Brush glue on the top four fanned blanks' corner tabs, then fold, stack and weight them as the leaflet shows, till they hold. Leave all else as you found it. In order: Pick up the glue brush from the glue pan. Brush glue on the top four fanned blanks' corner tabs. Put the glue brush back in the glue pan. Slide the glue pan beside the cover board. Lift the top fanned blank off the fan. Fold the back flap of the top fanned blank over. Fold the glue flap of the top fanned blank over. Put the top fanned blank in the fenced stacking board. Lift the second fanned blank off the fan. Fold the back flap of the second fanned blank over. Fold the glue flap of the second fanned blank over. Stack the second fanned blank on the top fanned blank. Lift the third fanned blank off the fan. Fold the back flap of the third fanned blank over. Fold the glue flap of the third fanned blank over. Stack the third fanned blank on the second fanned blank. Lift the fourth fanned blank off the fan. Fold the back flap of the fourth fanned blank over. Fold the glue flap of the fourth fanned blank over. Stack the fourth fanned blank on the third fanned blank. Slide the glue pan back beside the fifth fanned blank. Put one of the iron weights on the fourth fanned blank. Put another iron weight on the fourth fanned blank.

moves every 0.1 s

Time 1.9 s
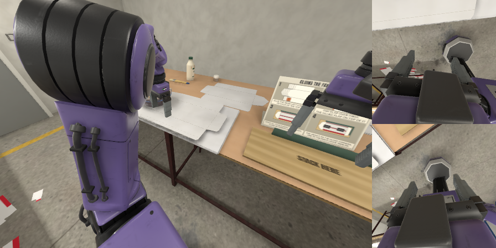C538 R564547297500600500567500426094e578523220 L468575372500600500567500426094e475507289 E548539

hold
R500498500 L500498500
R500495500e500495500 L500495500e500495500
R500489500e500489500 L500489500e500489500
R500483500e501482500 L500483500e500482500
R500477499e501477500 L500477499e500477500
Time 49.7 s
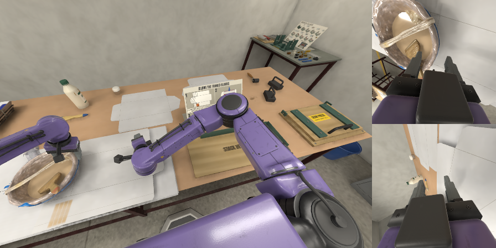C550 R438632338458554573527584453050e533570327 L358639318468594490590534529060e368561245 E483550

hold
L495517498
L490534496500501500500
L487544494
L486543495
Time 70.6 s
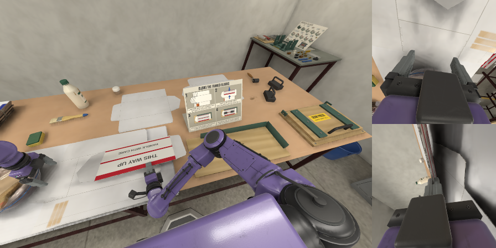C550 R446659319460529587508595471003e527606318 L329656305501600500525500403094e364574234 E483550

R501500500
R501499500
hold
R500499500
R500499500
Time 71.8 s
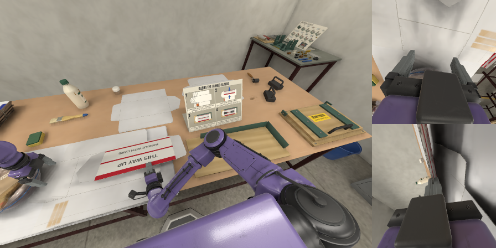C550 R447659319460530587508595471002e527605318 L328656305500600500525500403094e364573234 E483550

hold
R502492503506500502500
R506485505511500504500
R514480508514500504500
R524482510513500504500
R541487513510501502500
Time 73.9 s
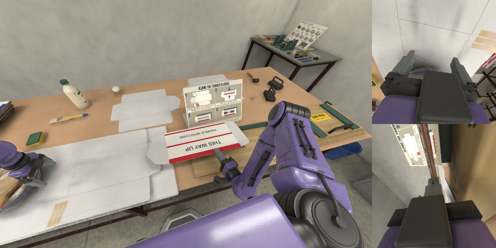C550 R539652336462510592502599490002e581575325 L328656305500600500525500403094e363573234 E483550

R569500489e533491483 Le500499501
R570500489e536490479
R570500488e537489477
R570500488
R570500487
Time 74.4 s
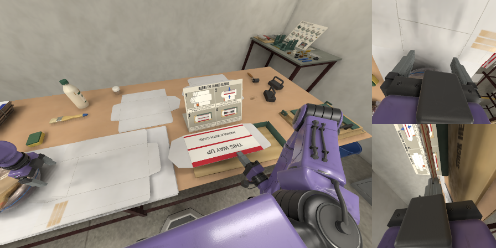C550 R568652331462510592502599490002e596571316 L328656305500600500525500403094e364573234 E483550

R566500488
R547500492e518497485
R525499496e511499490
Re505500495
hold
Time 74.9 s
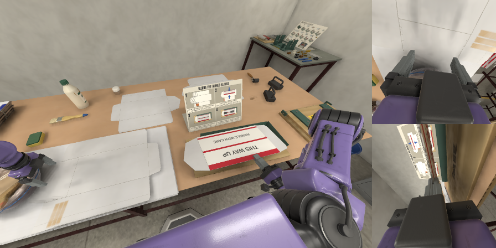C550 R586652328463510592502600490002e602570311 L328656305500600500525500403094e363573234 E483550

hold
hold
hold
R513504509499501500500e498500502
R525509517498502499500e497501503
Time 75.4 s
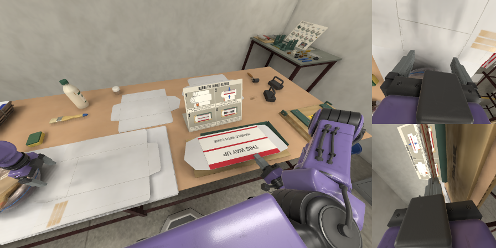C550 R587652329463510592502599490002e602570311 L328656305500600500525500403094e363573234 E483550

R532514522497502499500e494505506
R530518521496502498500e490511509
R522522517495501499500e489515511
R515526513495501498500e488517509
R508524509496501499500
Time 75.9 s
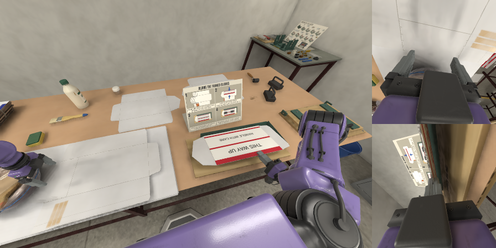C550 R598661337465516592504599484002e598574314 L328656305500600500525500403094e363573234 E483550

R506520506
R503512503
R502506501499500500518
hold
hold
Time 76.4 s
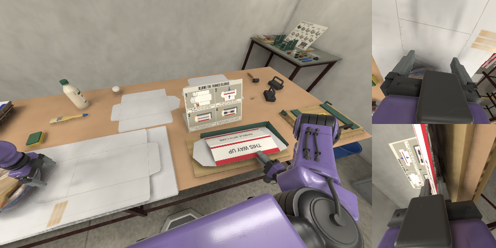C550 R599665338466518592504598482020e597579315 L328656305500600500525500403094e363573234 E483550

hold
R499500500499500500510
R499501502493500499500
R498502504486500497510
R498503506480500495500
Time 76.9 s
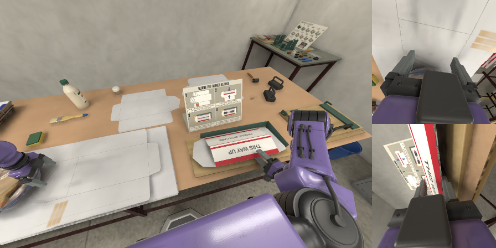C550 R598666338466528590506596473040e593577318 L328656305500600500525500403094e363573234 E483550

R498503507478500495510
R498502507477500495500
R500502504479500495500
R502501496485500496500
R504500487
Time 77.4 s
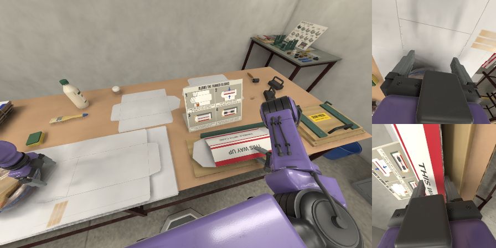C550 R598667339468554578512584447050e572573328 L328656305500600500525500403094e364573234 E483550

R503495480
R501489478
R496477479
R492469481500500500500
R492473487
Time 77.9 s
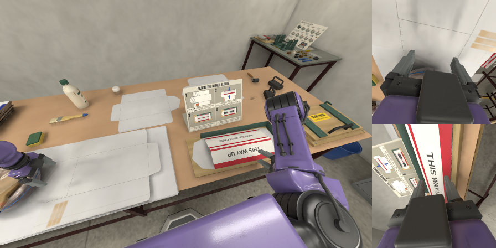C550 R597659331469555577512583446050e573568327 L328656305500600500525500403094e363573234 E483550

R494484494
hold
hold
hold
hold
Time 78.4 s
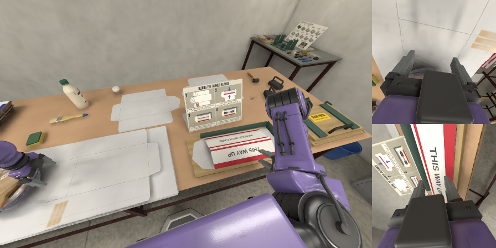C550 R596657330469555577512583446050e572565327 L328656305500600500525500403094e363573234 E483550

R477488512509492505512 L499515500
R454476525518484510524 L499529500
R434465535525477514500 L500541500
R429462537527474515512 L500542500
R428462536527474515500 L500534500
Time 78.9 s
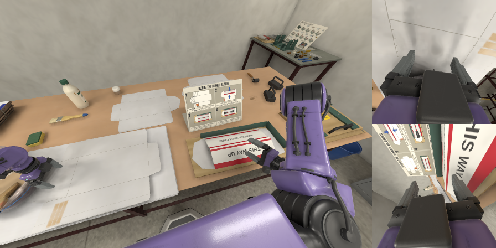C550 R576646341443528578509596472086e578557324 L328668305500600500525499403094e364577238 E483550

R429463534527474515508 L500526500
R428469533522476512500e498493499 L500518500
R426476531516478507500 L502515500
R422488530508481500500 L515510504
R418498529501484495500 L529508507e499499494
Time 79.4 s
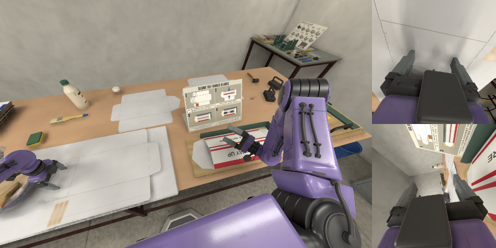C550 R545636355419502559502600499094e574554324 L329674306500600500525500403094e365580242 E483550

R416505529496486490500 L543508511
R416509529493488488500 L548508512
R417511528492489486500 L550508513
R418513528493489486500 L551508512
R422515528495489486500 L551508512
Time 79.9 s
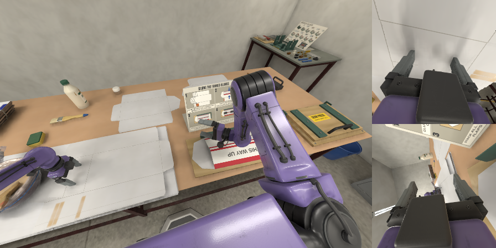C550 R515639365412519545517598493094e539551325 L346674310499600500525500403094e365577241 E483550

R426517529497489487500 L551508512
R432519529499489488500e465512491 L551508512e503500509
R437521529502489489500e476516495 L549508511e503501510
R442524528504488490500e490519501 L536508508
R446525529506488491500e492526503
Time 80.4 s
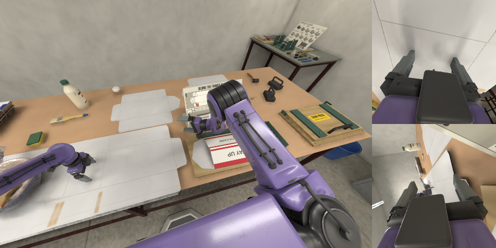C550 R485648378410534528535594499094e523556322 L365674315499600500525500403094e365576244 E483550

R447526529507488491500e493532504
R451525528507489492500
R464518519505492494500 L503508500
hold
R494504504501499498500
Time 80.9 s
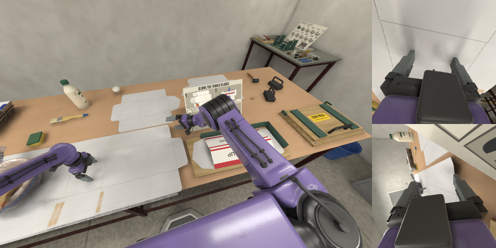C550 R470655386410539519542590511094e521568323 L366674315500600500525500403094e366576244 E483550

hold
hold
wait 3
R499502503
R499503503
hold
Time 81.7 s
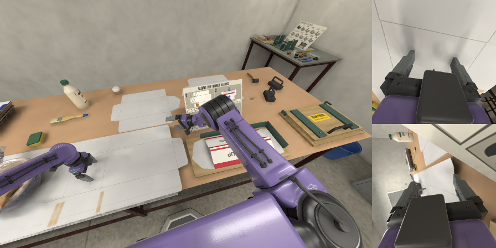C550 R470656386410540519543590511094e520569323 L366674316500600500525500403094e365576244 E483550

hold
hold
R493515500
R487528498
R480531496
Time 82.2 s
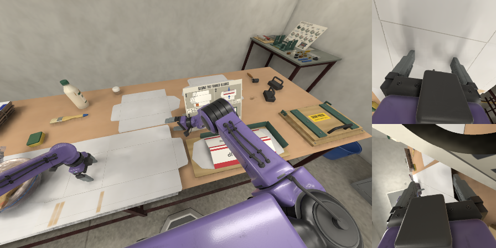C550 R468661386410540519543590511094e520572323 L366674316500600500525500403094e365576244 E483550

R477522496
R475511495e496509498
R476505495e499503500
R483502496e501499501
R490499499500500500500
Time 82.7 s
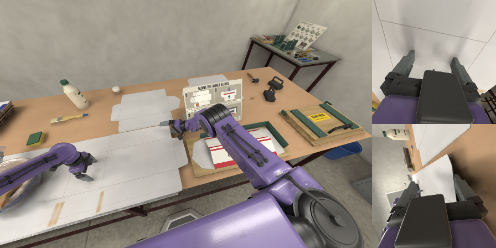C550 R459664384410540519542590511094e519577323 L366674316500600500525500403094e365575244 E483550

R493488499499499501500
R492477497498498503500e502482501
R491464491496495507500e509475504
R492459484494492510500
R496459475493489512500
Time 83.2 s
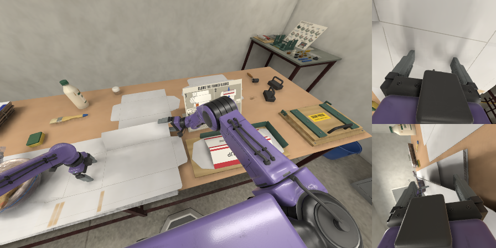C550 R457654380407534513536593510094e521570323 L366674315500600500526500403094e365576244 E483550

R502464467492488513500
R508474460493488511500
R512485456493489509500
R512498455495490507500
R510510455
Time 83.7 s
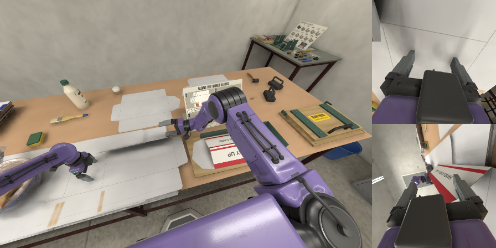C550 R461645364402522496522597506094e525561324 L366674316500600500525500403094e365576244 E483550

R508521459498496502500
R506529464499498501500
R505534473
R503534481
R502525489
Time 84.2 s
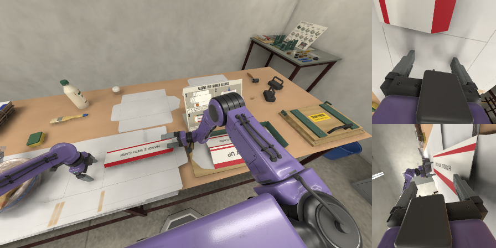C550 R464657351402520494520598505094e526567325 L366674316500600500525500403094e365576244 E483550

R503512494
R514495493
R527482487
R536479476501502499500
R538482465501505499500
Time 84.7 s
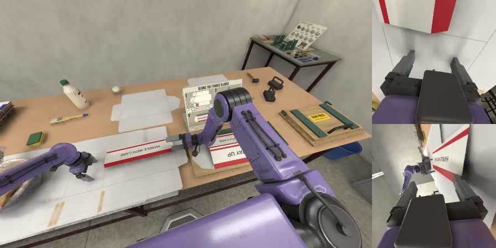C550 R473654345402521495520598506094e529563326 L366674316500600500525500403094e365576244 E483550

R537492452502509499500
R535499442503513499500
R534504434504515498500
R532507433504515498500
R527512436503512498500
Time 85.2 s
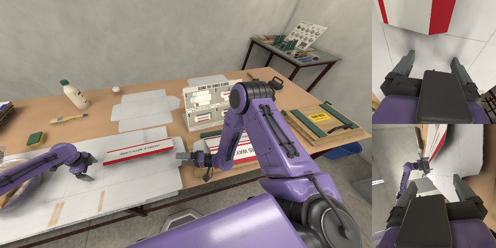C550 R488654320404523515524597506094e541558328 L366674316500600500525500403094e365576244 E483550

R519518442502509499500
R509525451
R500528460
R489523473
R481516483
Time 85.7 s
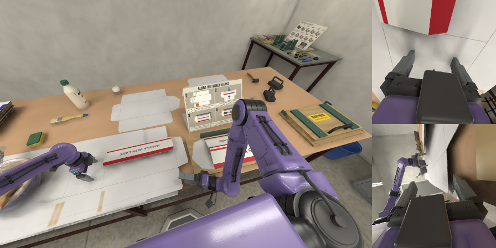C550 R490663302405523521524597506094e548576331 L366674316500600500525500403094e365576244 E483550

R474508490
R473504493500500499500
R480501496
R489499498
R493489500
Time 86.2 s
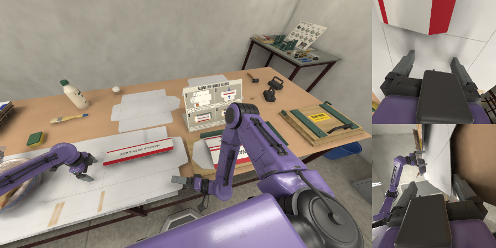C550 R482664299405523521525597507094e543580330 L366674316500600500525500403094e365576244 E483550

R491477502
R486466507499500501500
R483461513499500502500
R484462523499499503500
R484466531500499504500
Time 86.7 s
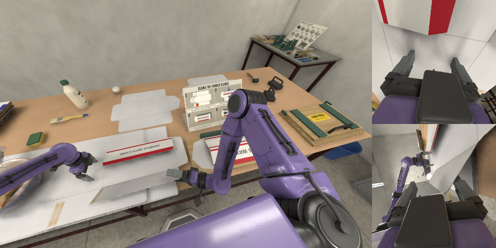C550 R477650304405522521523597506094e542566330 L366674316500600500525500403094e365576244 E483550

R486475540500500503500
R486484544500500503500
R486496547
R485507547
R486519544
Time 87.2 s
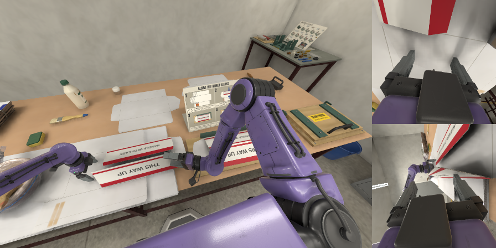C550 R472646322404519520520598506094e541555327 L366674316500600500525500403094e365576244 E483550

R487527539
R490533530
R493534522
R496526513
R499512505500502500500
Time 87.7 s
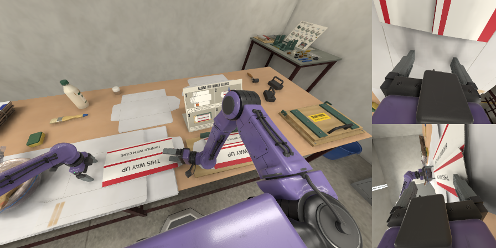C550 R469658332404518520520598506094e537566329 L366674316500600500525500403094e365576244 E483550

R505494493501507500500
R511481483502513500500
R516477477502519500500
R517482476500522501500
R516492479498525502500
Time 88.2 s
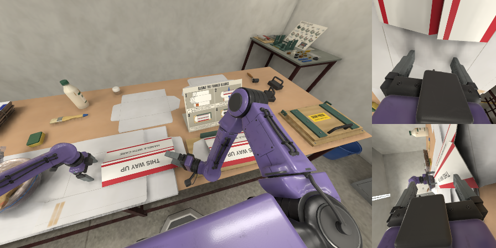C550 R474652325410517541520598503094e543565330 L366674316500600500525500403094e365576244 E483550

R515501483496528503500e511538504
R514507485495530503500e506550501
R514510485495531503500e502554499
R515511484495531503500
R516511484495531503500
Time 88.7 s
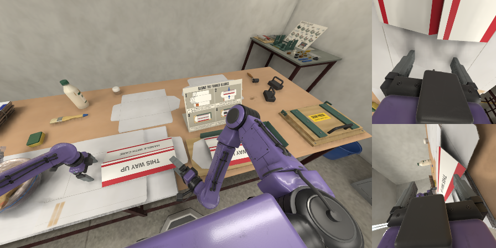C550 R480654318434517573514598489094e545583330 L366674316500600500525500403094e365576244 E483550

R516511484494530504500e502559487
R516511484494529503500e513563482
R512509489496521502500e516549484
Re512529489
hold
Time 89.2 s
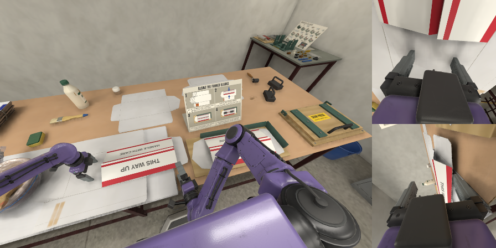C550 R486657312459520589505598480094e549605324 L366674316500600500525500403094e365576244 E483550

hold
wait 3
R498500500
R498499500
hold
hold
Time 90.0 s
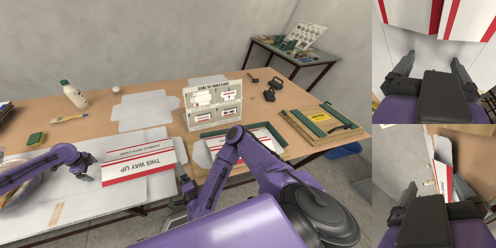C550 R486657312459520589505598481094e549605324 L366674316500600500525500403094e365576244 E483550

hold
R496509511e504501500
R494518520e504500500
R492522529e502497502
R491519531499500500500
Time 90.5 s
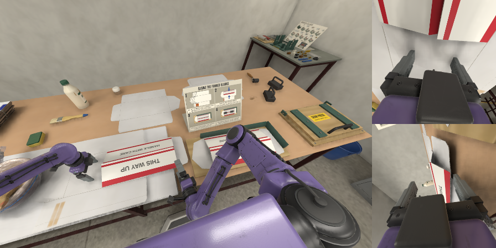C550 R484662318459520589505598481094e550605324 L366674316500600500525500403094e365576244 E483550

R490512533
R490506532
R493502524
R496499513
R495491504
